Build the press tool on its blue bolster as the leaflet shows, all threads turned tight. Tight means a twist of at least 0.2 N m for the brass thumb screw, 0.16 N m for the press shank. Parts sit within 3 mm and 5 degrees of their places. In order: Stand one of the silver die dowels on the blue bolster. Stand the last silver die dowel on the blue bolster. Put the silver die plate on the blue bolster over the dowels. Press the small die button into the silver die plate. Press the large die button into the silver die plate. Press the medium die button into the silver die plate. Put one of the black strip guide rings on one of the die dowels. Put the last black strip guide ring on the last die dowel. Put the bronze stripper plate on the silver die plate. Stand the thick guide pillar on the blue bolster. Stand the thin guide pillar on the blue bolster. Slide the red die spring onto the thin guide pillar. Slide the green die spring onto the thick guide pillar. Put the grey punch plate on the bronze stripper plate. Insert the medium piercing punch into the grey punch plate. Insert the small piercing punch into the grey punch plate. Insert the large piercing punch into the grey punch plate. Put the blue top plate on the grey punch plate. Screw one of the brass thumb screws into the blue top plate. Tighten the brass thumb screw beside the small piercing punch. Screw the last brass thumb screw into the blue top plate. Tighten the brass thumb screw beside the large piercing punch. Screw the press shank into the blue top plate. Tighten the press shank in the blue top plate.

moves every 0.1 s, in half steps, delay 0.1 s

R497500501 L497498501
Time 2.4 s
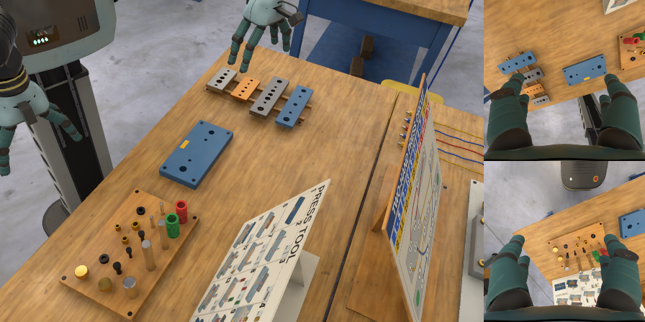C549 R419636370500600500573500568112t519434631i519566631m481566631r481434631e342576364 L520622434500600500427500432112t519566631i519434631m481434631r481566631e502579507

B500500505
B502501518
B503502535
B504503550
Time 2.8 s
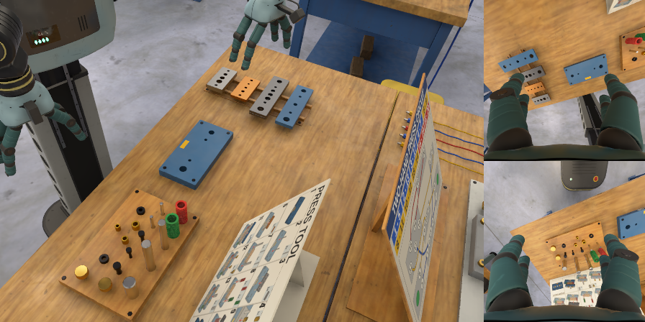C549 R422637371500600500571500570112t519434631i519566631m481566631r481434631e345576363 L521621438500600500429500430112t519566631i519434631m481434631r481566631e501579509

B505504561
B506505568
L499500504 B506505570
B506504566
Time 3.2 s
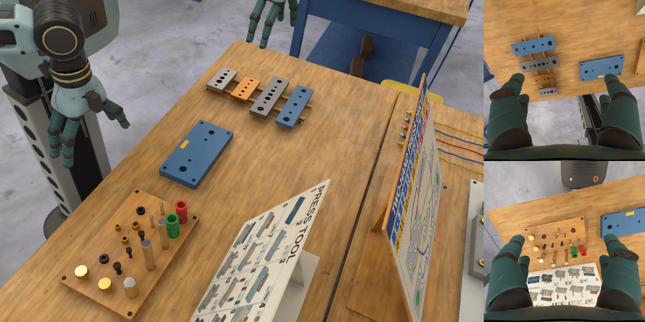C549 R444637379500600500557500582112t519434631i519566631m481566631r481434631e367576358 L529622463500600500443500418112t519566631i519434631m481434631r481566631e496579528

B505503557
B504503543
B502502527
R496498499
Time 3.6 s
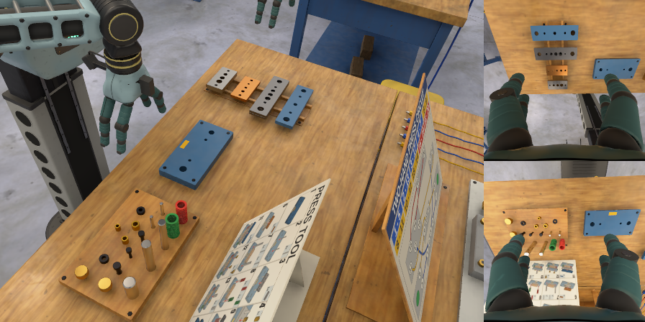C549 R460637389500600500544500590112t519434631i519566631m481566631r481434631e389576356 L532622485500600500456500410112t519566631i519434631m481434631r481566631e489579545

hold
hold
hold
hold
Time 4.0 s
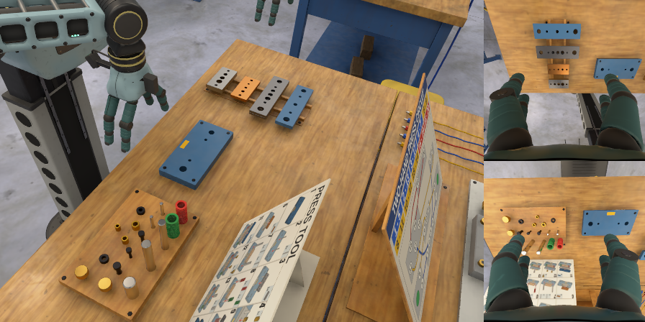C549 R460636389500600500543500590112t519434631i519566631m481566631r481434631e392576356 L531622486500600500457500410112t519566631i519434631m481434631r481566631e487579547

hold
hold
hold
R498504499500492500500t500502500i500498500m500498500r500502500 L492506504500494500500t500498500i500502500m500502500r500497500
